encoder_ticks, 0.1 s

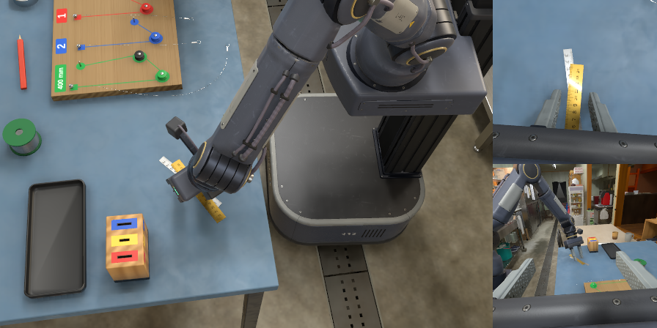R joints 20 25 8 100 60 85 52, 448 -111 301, -1 100 -7, 100 2 5, 110. L joints 14 35 -31 99 41 46 -123, 453 382 22, 26 -36 -90, -81 -59 0, 37. Torso joints 527. Camera 397 839 942, -5 -46 -88, -100 4 3
2276,2335,2144,3180,2729,3014,2640,110,2211,2447,1699,3174,2511,2571,644,37,527

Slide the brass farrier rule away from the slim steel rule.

2276,2335,2144,3180,2729,3014,2639,110,2214,2453,1703,3174,2515,2565,640,37,527
